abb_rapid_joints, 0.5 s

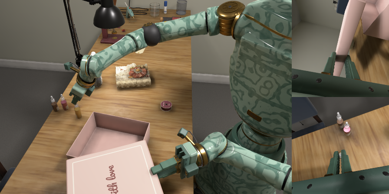R joints 78 47 -68 61 72 -86 -88, 662 -501 102, 32 -38 -87, -77 -63 -1, 6. L joints 69 17 -94 92 -11 -77 -147, 626 -18 145, 97 -24 -5, -5 0 -100, 24. Torso joints 261. Camera 867 258 746, -45 -61 -65, -80 60 -1
T_ROB_R: MoveAbsJ [78.1,46.9,-68.2,60.6,72.5,-86.5,-87.6], vmax, fine, tool0;
T_ROB_R: g_MoveTo 6.5;
T_ROB_L: MoveAbsJ [69.1,16.6,-93.8,91.9,-11.4,-77.1,-147.1], vmax, fine, tool0;
T_ROB_L: g_MoveTo 23.9;
Set_torso [261.1];

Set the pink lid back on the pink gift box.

T_ROB_R: MoveAbsJ [77.9,46.8,-68.2,60.3,72.3,-86.1,-87.9], vmax, fine, tool0;
T_ROB_R: g_MoveTo 29.5;
T_ROB_L: MoveAbsJ [69.1,16.6,-93.8,91.9,-11.6,-77.1,-147.0], vmax, fine, tool0;
T_ROB_L: g_MoveTo 0.0;
